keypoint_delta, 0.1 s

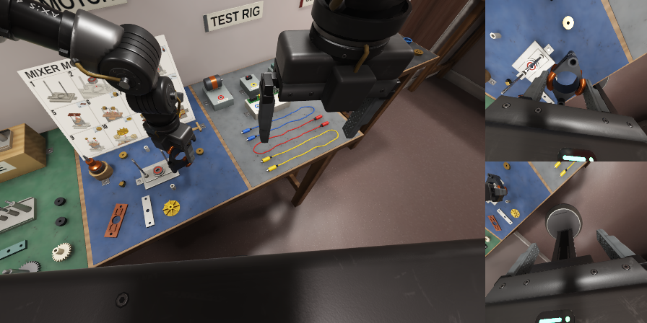R 90 219 186, 0 100 0, 100 0 7, 110. L -178 485 326, 0 100 0, 91 0 -42, 64. Base. Camera 623, 0 85 53, 100 0 0

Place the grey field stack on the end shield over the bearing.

R500500499500500500500500500 L468472503481500491521500511
